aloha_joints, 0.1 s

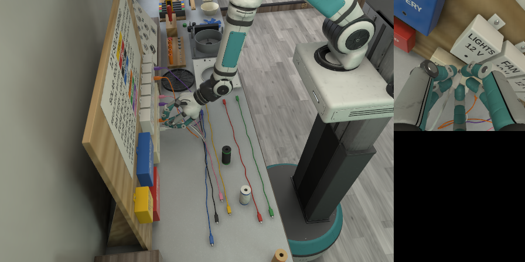R joints -3 42 126 2 -40 108, 647 20 262, 79 1 -62, -19 -95 -25, 23, tips 0 -19 146, 18 -6 147, 11 15 146, -11 16 147, -18 -7 147. Torso joints 922. Base. Camera 561 767 1059, -1 -65 -76, -100 8 -5
[-0.044, 0.732, 2.198, 0.043, -0.697, 1.879, 0.14, 0.000, -0.019, 0.146, 0.018, -0.006, 0.147, 0.011, 0.015, 0.146, -0.011, 0.016, 0.147, -0.018, -0.007, 0.147, 0.922, 0.000, 0.000, 0.000]

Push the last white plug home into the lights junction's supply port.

[-0.043, 0.743, 2.164, 0.042, -0.673, 1.878, 0.12, 0.000, -0.019, 0.146, 0.018, -0.006, 0.147, 0.011, 0.016, 0.147, -0.014, 0.000, 0.141, -0.012, 0.008, 0.141, 0.922, 0.000, 0.000, 0.000]
